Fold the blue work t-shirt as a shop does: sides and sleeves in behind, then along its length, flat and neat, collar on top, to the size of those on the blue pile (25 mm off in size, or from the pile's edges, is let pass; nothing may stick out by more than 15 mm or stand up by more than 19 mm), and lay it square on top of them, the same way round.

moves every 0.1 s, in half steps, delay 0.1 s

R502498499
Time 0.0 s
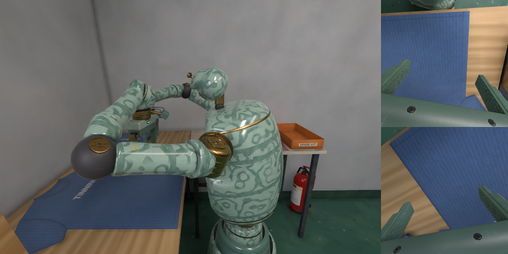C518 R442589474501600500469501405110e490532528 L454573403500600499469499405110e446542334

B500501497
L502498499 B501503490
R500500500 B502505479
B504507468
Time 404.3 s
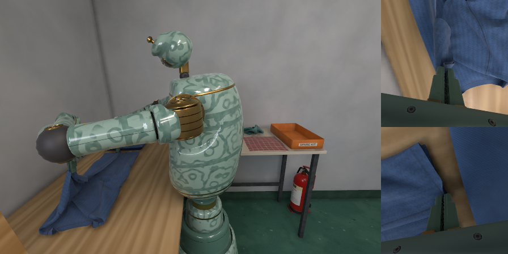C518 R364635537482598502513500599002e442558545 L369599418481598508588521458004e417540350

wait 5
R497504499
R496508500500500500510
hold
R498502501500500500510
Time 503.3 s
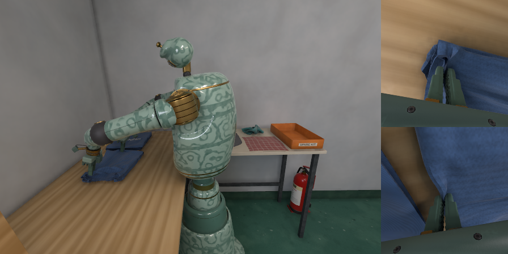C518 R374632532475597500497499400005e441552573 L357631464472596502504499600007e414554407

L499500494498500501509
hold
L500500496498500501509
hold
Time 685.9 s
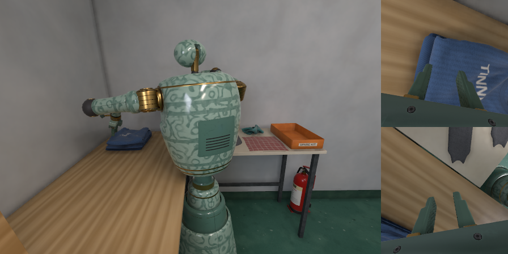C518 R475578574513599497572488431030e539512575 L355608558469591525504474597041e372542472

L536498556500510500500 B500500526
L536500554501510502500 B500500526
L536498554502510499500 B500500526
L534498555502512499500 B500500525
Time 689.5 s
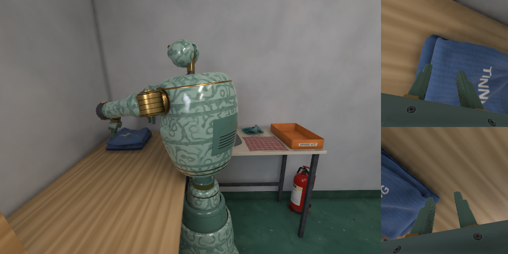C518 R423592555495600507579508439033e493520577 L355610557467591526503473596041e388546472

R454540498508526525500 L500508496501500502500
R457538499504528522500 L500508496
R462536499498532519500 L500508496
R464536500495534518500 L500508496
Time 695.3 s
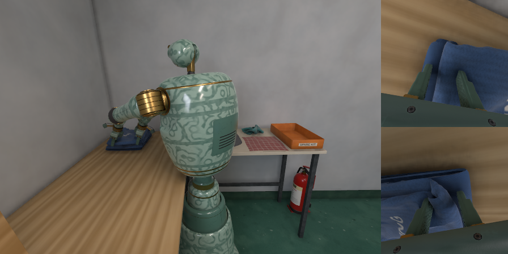C518 R395628556463591517497518402042e480548562 L351627558458589519503481598041e397556482

L502504499
hold
hold
hold
R501502502500500500494 L501502502500500500494
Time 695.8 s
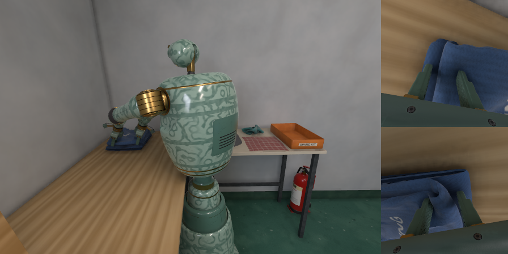C518 R394628556463591517497517402042e480548561 L351627558458589519503481598041e397556482

R502502504500500500488 L501502502500500500488
R502502504 L500502504
R500500504500500500492 L502504504499500498494
L502502504
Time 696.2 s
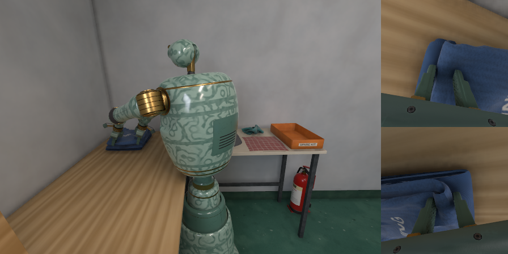C518 R395628557463591517497518402030e480548562 L351627559458589519503480598030e398556483

R499502503500500500495 L501504502497500499492
R500502504 L502504504
R500502504499500498493 L502504504500500500493
R501502506 L502504504
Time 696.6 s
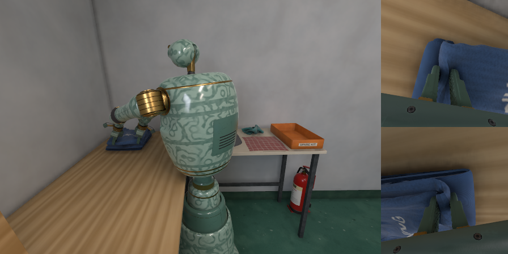C518 R395628558463591518497518402018e480548562 L351627559458589519503481598018e399556485

R501502506500500500494 L500506504500500500494
R501502506500500500494 L503506505499500498494
R502504508 L503508505
L503506505
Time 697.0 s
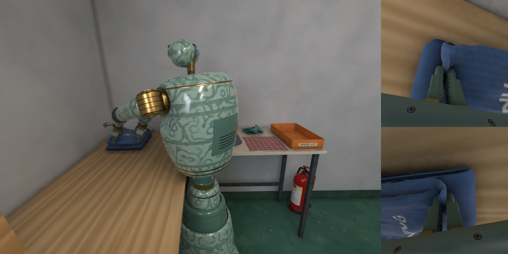C518 R395627558463591517497517402008e480548562 L351626560458589519503480598007e400556485

R500504509 L504506507
R500504509 L504506507
R502506508 L504506507
hold
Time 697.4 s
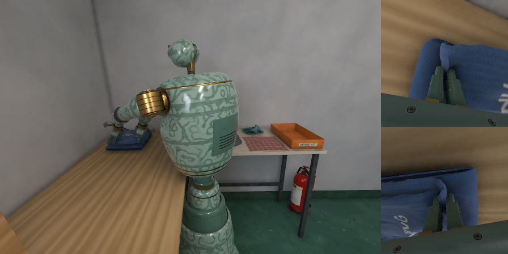C518 R394627559463591517497517402008e480548562 L351626561458589519503481598007e402556487

hold
R501504506
hold
hold
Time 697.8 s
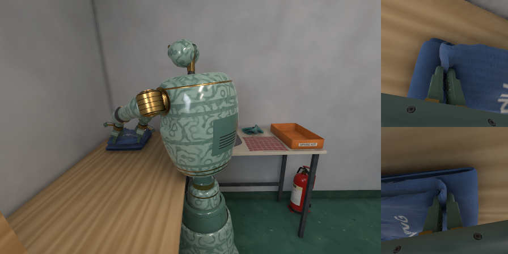C518 R394627559463591517497517402008e480549562 L351626561458589518503481598007e403556488

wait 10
R501502502 L504504503
R502500499 L504500500
R503496496 L503498496
R503494492 L503496492
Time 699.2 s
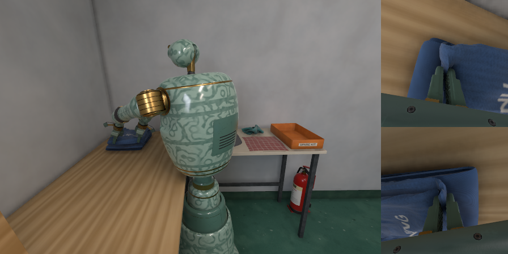C518 R394627559463591517497517402008e480548562 L351626561458589519503481598007e402556487

R502496486 L504496489
R502498481 L502496486500500500490
R502498477 L501498484
R502498477 L500498482
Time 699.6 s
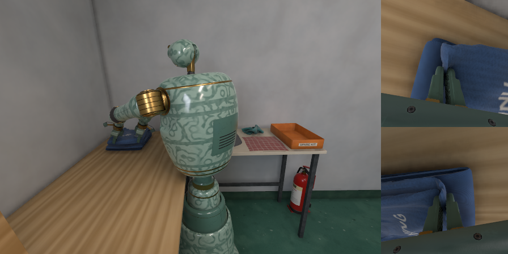C518 R395626557463591517497517402008e480547562 L352625559458589519503481598005e398555483

R503498479 L501498484
R503498483 L501498488
L501500493
hold
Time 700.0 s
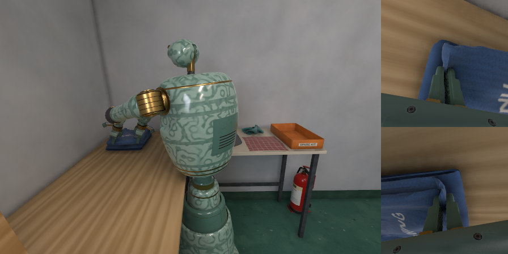C518 R395626553463591518497518402008e480547562 L351625556458589519503481598005e394554479

hold
hold
R500502496e496494497 L502500495
R500502491 L500500491
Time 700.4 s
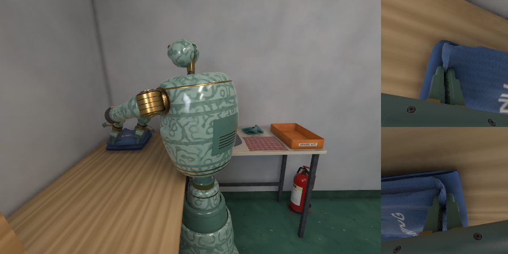C518 R395626553463591517497517402008e480547562 L352625556458589519503481598005e394554479

L500502491
R502500495500500500506 L500502496500500500510
R501500493 L502500495
R501500488500500500508 L501498488500500500512
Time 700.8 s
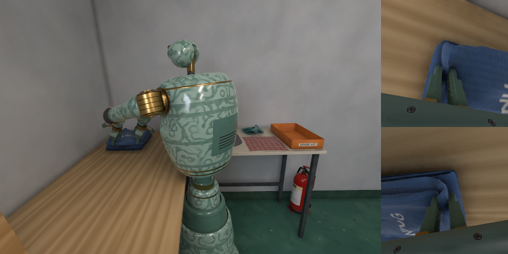C518 R395626551463591517497517402014e479546561 L352626555458589519503481598015e393554477

R500496487 L499494485
R501492484 L500494482
R500492478 L502494481
R498494474 L499494476
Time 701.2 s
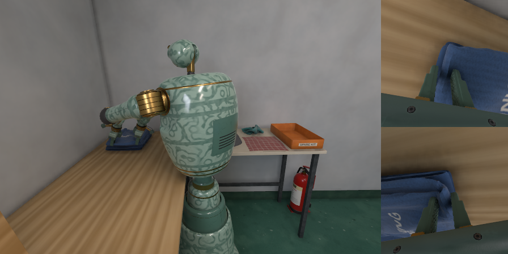C518 R395626549463591518497518402022e478546560 L351625552458589519503480598023e390554474

R498496474 L500494473
R502494477500500500503 L501492475
R505478484 L505480484
R509460491500500500515 L510462493500500500518
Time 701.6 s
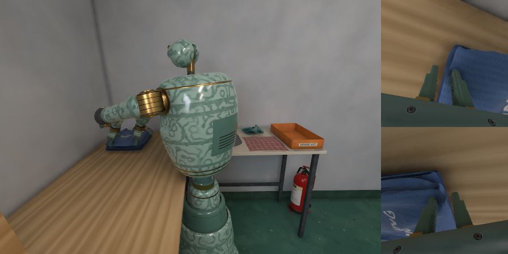C518 R395625543463591518497518402025e477545559 L351624547458589519503480598022e387552468

R515444504 L514444506
R518440514 L516440514
R512460512 L513458513
R505484506
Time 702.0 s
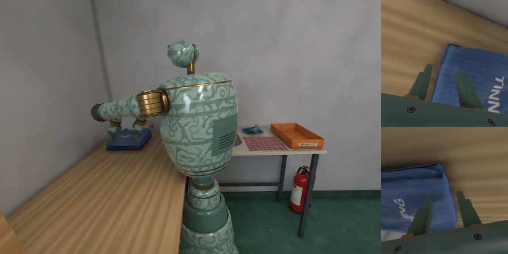C518 R398613545463591518497518402040e479538563 L354613548458589519503480598040e385547466

hold
L499500498
hold
hold
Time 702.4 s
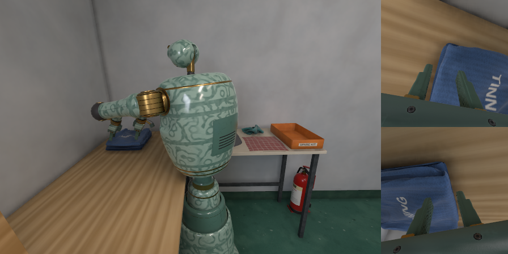C518 R398613545463591517497517402040e480536564 L354612548458589519503481598040e385546467

hold
R502502499
hold
hold
R500498500
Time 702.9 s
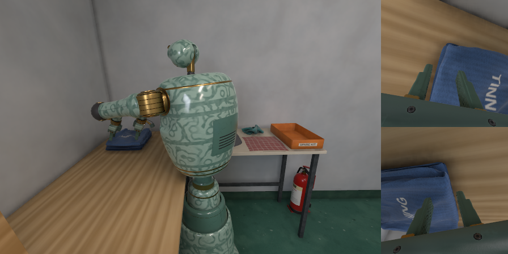C518 R398613545463591517497517402040e480536564 L354612548458589519503481598040e385546467

hold
R505494502500500500505 L503494501500502500505
R514486506 L504482504
R526474516497502499514 L509466509503504501512
R538460528496506496500e530462534 L512448514504506500500
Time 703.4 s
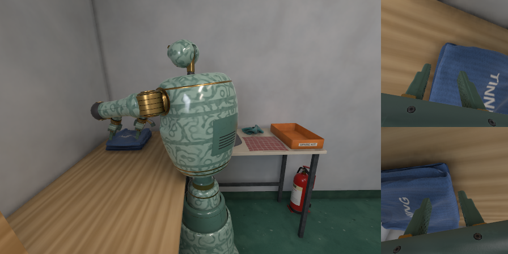C518 R400611546463591517496517402057e481535565 L355610549459589519504481598057e384545467

R549452540493508495517e538454541 L514434520506506499517
R556446550493508495500 L520422526509508500500
R561450561492508493512 L524420531509510500512
R558454567492510493500 L526418534509510500500
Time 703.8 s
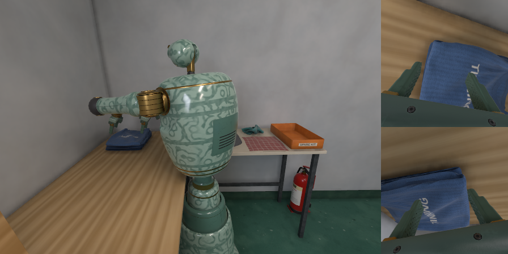C518 R410602555467593515492513401086e489527574 L358596553460588526509475596086e383539466

R554462574490510494510 L528420538507508501511
R552468579490510494500 L527422540507508501500
R546472580490510494508 L527428540509508500507
R539478574490510494500 L523436538509506500500
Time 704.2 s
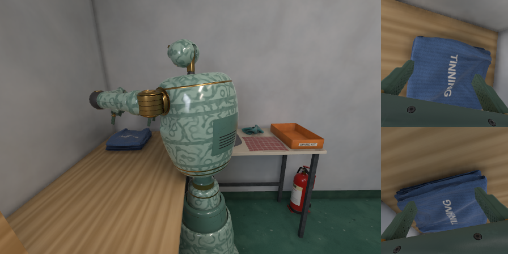C518 R421594571472596511485507401105e502522583 L363580561461586533515470594105e384531469

R529484564493508495503 L520450531507506501504
R520492546496506497500 L515466522
R511496528 L509480513503502501500
R505498511499500498500 L503490505
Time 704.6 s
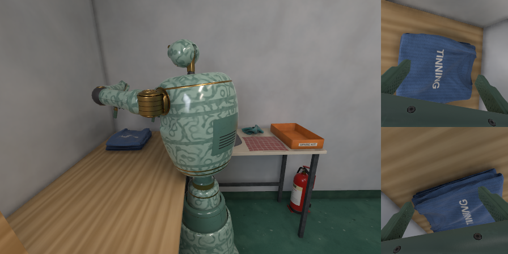C518 R426592583476597508480503402108e510522588 L367571567462584538519467592109e386527472

hold
R499498498500500500500
hold
R499500503501502502493
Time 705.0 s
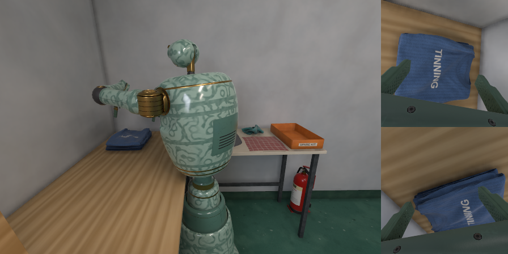C518 R427591584476597507480503402108e510522588 L367570568462584539519466592109e387527473

R495504513503504505500
R486510527504510509484
R476514541509514513500
R467522554512518519477
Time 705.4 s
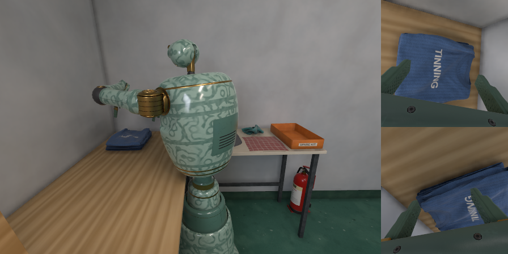C518 R425593588472595511475504403085e511524588 L367570568462584539519466592109e387527473

R459530562513520522500e489524496
R455536567515524526477
R452540566516524528500
R451546562515522526485
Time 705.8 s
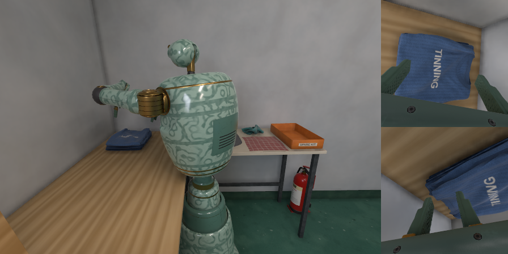C518 R416600601460588525460508409039e508529587 L367570568462584539519466592109e387527473

R447548560514518524500
R449550554512514521492
R453548545511510517500
R463540534509508513497
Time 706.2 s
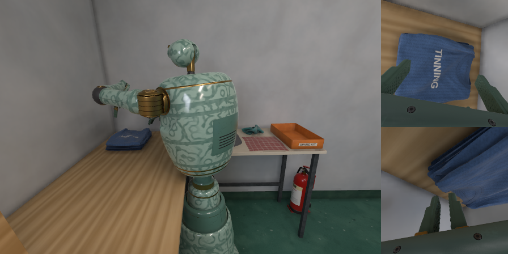C518 R405610613451579537448508415016e501540583 L367570568462584539519466592109e387527473

R471530523
R482516513503502505500
hold
hold
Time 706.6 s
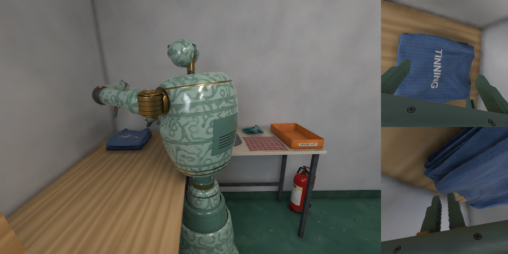C518 R400616617449575541445508417013e494548577 L367570568462584539519466592109e387527473

R502500499
hold
hold
hold
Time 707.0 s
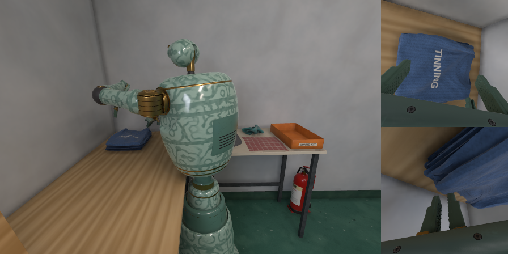C518 R400616617448575541445508417013e494548577 L367570568462584539519466592109e387527473

R499498498
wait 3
R495500498
R489504496
R482508495
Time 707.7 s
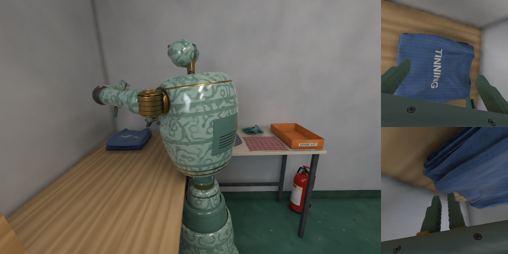C518 R399616617448575541445508417013e493548576 L367570568462584539519466592109e387527473

R480512496
R487516495
R494520496
R497522499
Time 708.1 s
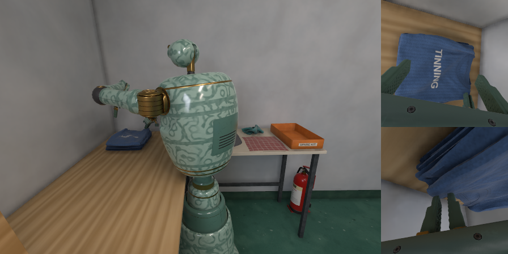C518 R396619616449575541445508417013e489552570 L367570568462584539519466592109e387527473

R499526498
R499520498
R500516500
hold
